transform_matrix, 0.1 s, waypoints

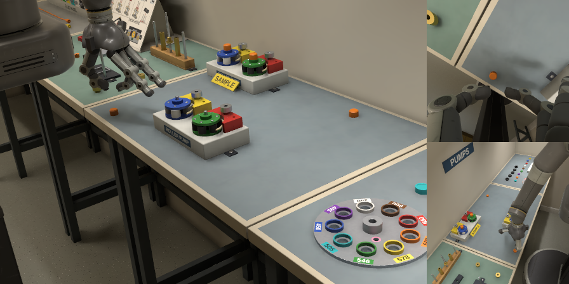R 349 266 74, 0 -1 -100, 54 -84 0, 25, tips 0 -25 158, 30 125 157, 0 23 160, -30 125 157. Base. Camera -175 -1113 602, 45 78 -44, 84 -54 -10
matrix: 0.842 0.539 -0.004 0.349 0.539 -0.842 -0.008 0.266 -0.008 0.005 -1.000 0.074; gripper: 0.025; thumb: 0.000 -0.025 0.158; index: 0.030 0.125 0.157; middle: 0.000 0.023 0.160; ring: -0.030 0.125 0.157
base: 0.000 0.000 0.000

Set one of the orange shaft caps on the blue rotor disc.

matrix: 0.837 0.547 -0.003 0.347 0.547 -0.837 0.002 0.277 -0.001 -0.003 -1.000 0.050; thumb: 0.000 -0.026 0.158
